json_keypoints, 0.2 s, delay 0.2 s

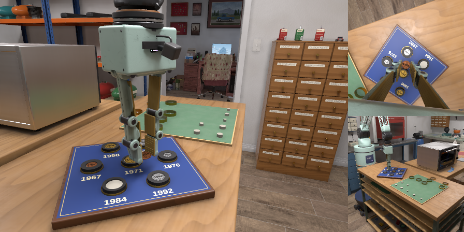R 678 -61 941, 2 -1 -100, -91 42 -2, 30. Base. Camera 291 -255 1155, 90 29 -31, 32 -95 2
{"arm": {"points": [675.4, -60.7, 1061.1, 700.4, -71.8, 941.5, 654.8, -50.8, 940.6]}, "base": [0.0, 0.0, 0.000]}

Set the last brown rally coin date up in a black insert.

{"arm": {"points": [612.8, -31.6, 1045.2, 630.2, -45.1, 925.1, 594.7, -18.4, 925.2]}}
